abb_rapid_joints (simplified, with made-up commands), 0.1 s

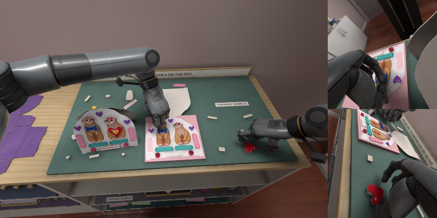R joints 26 115 -54 134 127 -25 -53, 386 -318 38, 0 0 -100, 52 85 0, 30, tips 18 14 108, 27 78 109, 6 44 75, -13 40 66. L joints 77 44 -77 93 123 -80 -90, 473 28 57, 0 1 -100, 85 53 0, 0, tips 17 -38 107, 24 -51 108, 6 -44 72, -13 -40 64. Torso joints 656. Base. Camera 126 -2 556, 63 0 -77, -1 -100 0
T_ROB_R: MoveAbsJ [26.1,115.3,-53.8,134.0,127.1,-24.8,-53.4], v10, fine, tool0;
T_ROB_R: g_MoveTo 30.0;
T_ROB_R: Set_thumb [17.6,14.5,108.1];
T_ROB_R: Set_index [26.8,78.1,109.0];
T_ROB_R: Set_middle [5.6,43.9,74.8];
T_ROB_R: Set_ring [-13.1,40.2,66.5];
T_ROB_L: MoveAbsJ [76.7,43.6,-77.5,92.8,123.2,-79.7,-89.7], v10, fine, tool0;
T_ROB_L: g_MoveTo 0.0;
T_ROB_L: Set_thumb [17.3,-38.4,106.9];
T_ROB_L: Set_index [24.3,-51.4,108.3];
T_ROB_L: Set_middle [5.6,-43.8,71.9];
T_ROB_L: Set_ring [-13.2,-40.1,63.8];
Set_torso [656.3];
Set_base [0.0,0.0,0.0];

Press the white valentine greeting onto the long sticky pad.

T_ROB_R: MoveAbsJ [26.1,115.3,-53.8,134.0,127.1,-24.7,-53.3], v10, fine, tool0;
T_ROB_R: g_MoveTo 30.5;
T_ROB_R: Set_thumb [17.7,14.3,108.1];
T_ROB_R: Set_index [27.1,77.9,109.0];
T_ROB_R: Set_middle [5.6,43.9,74.3];
T_ROB_R: Set_ring [-13.1,40.1,66.3];
T_ROB_L: MoveAbsJ [74.8,48.2,-76.1,89.9,123.7,-76.8,-86.0], v300, fine, tool0;
T_ROB_L: g_MoveTo 9.7;
T_ROB_L: Set_thumb [17.3,-26.4,108.9];
T_ROB_L: Set_index [26.3,-65.4,109.3];
T_ROB_L: Set_middle [5.6,-43.9,74.8];
T_ROB_L: Set_ring [-13.2,-40.1,66.7];
